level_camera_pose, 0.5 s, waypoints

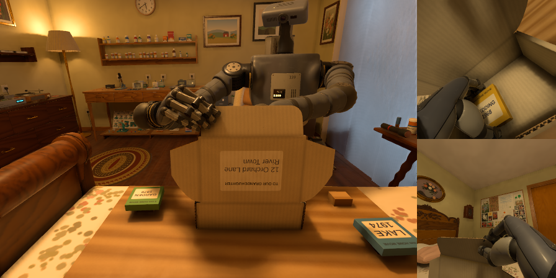R 6 100 434, 85 31 -43, -2 -79 -62, 0, tips 18 40 124, 20 53 126, 4 49 123, -12 45 120, -28 49 110. L 119 335 477, 0 100 -1, 4 1 100, 74, tips 16 -2 125, 21 -91 125, 4 -92 125, -12 -91 122, -28 -89 109. Base. Camera 362, -1 32 95, 100 2 0
R502525359585531457498421438000t500500500i500500500m500500500r500500500l500500500 L530584369500600499504501600074t500500500i500500500m500500500r500500500l500500500 B500500500

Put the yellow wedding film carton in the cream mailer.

R501530360585518450499406466000t497526488i500478491m500497498 L530585369500600500504500600060t500470498i500516500m500508500r500503500l500499500
